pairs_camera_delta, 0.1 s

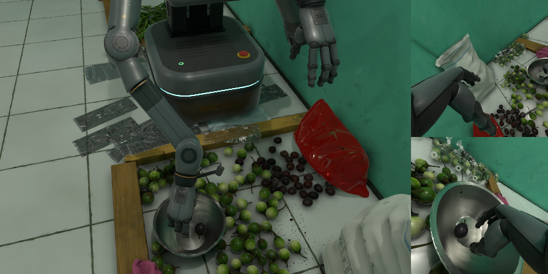R -56 255 948, -1 71 70, -25 68 -69, 22, tips 17 20 124, 26 73 125, 6 44 74, -13 41 66. L 240 -169 794, -1 71 70, -28 -68 68, 96, tips 17 13 122, 29 -106 123, 6 -107 125, -18 -107 121. Camera 883, 1 -71 -70

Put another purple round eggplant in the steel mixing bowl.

R: position x=-1 y=-18 z=-17 grip=-1 thumb thumb_x=+0 thumb_y=+0 thumb_z=+0 index index_x=+0 index_y=+0 index_z=+0 middle middle_x=+0 middle_y=+0 middle_z=+0 ring ring_x=+0 ring_y=+0 ring_z=+0 | L: position x=+0 y=+0 z=+0
